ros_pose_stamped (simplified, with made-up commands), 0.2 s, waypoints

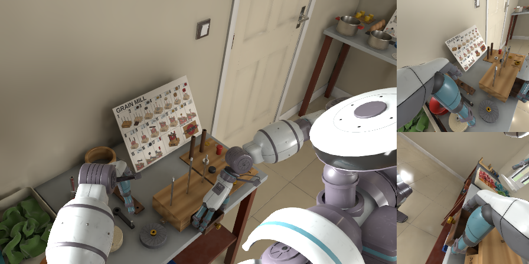R 464 -84 810, 2 6 -100, 0 100 6, 106, tips 21 -6 153, 30 121 156, 5 119 155. L 633 172 1012, -17 -26 -95, -84 55 0, 119, tips 21 14 152, 30 -130 154, 6 -130 154. Base. Camera -22 675 1992, 47 -59 -65, -72 -69 11
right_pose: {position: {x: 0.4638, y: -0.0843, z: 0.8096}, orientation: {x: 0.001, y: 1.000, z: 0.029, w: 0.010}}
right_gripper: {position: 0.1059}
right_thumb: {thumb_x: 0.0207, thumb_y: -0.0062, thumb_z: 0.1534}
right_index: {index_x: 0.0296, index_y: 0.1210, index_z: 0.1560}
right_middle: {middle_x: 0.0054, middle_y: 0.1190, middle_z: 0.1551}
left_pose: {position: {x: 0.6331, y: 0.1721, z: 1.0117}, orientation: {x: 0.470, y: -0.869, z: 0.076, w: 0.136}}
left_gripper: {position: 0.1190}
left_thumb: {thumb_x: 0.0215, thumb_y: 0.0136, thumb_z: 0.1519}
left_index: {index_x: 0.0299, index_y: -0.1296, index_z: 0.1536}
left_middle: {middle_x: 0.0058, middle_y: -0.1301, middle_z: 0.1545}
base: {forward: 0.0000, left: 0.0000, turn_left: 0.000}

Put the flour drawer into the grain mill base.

right_pose: {position: {x: 0.4805, y: -0.0843, z: 0.8092}, orientation: {x: 0.001, y: 1.000, z: 0.028, w: 0.011}}
right_gripper: {position: 0.0912}
right_thumb: {thumb_x: 0.0238, thumb_y: 0.0387, thumb_z: 0.1545}
right_index: {index_x: 0.0293, index_y: 0.0981, index_z: 0.1590}
right_middle: {middle_x: 0.0055, middle_y: 0.1089, middle_z: 0.1548}
left_pose: {position: {x: 0.6334, y: 0.1722, z: 1.0117}, orientation: {x: 0.470, y: -0.869, z: 0.076, w: 0.137}}
base: {forward: 0.0001, left: 0.0000, turn_left: 0.000}
